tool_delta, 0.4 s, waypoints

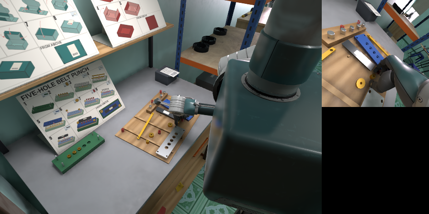R 113 710 706, 0 100 0, 39 0 92, 15, tips 15 26 124, 16 68 125, 6 44 74, -10 40 66, -21 39 59. Base. Camera 736, 2 66 75, 100 -3 0

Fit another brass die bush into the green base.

R500500500500500500492t500505500i500494500m500500500r500500500l500500500 B500500500
